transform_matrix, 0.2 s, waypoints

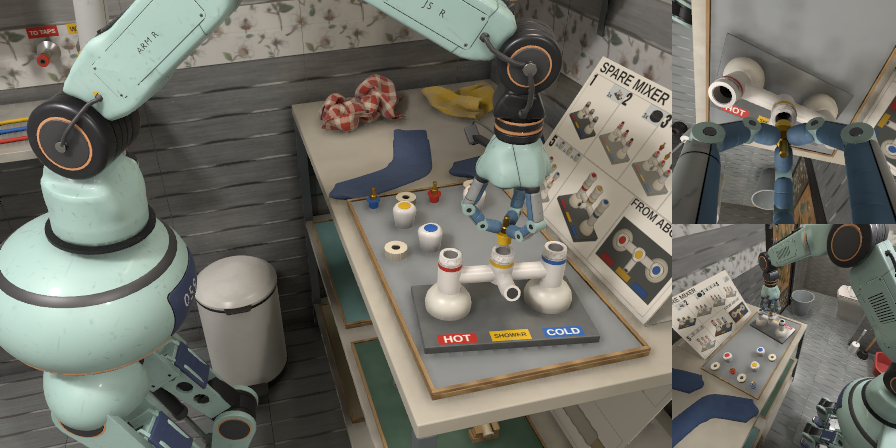R 570 -92 157, 0 0 -100, 100 -4 -1, 9, tips 0 -13 132, 10 6 132, -12 6 132. Base. Camera 366 -806 645, -4 84 -54, 100 1 -6
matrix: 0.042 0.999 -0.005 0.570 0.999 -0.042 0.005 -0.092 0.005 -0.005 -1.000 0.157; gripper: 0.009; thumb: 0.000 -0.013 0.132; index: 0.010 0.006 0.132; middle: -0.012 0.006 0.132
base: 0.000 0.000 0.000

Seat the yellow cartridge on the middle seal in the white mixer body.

matrix: 0.042 0.999 -0.005 0.571 0.999 -0.042 0.005 -0.093 0.005 -0.005 -1.000 0.150; gripper: 0.000; thumb: 0.000 -0.009 0.130; index: 0.005 0.003 0.129; middle: -0.006 0.004 0.128
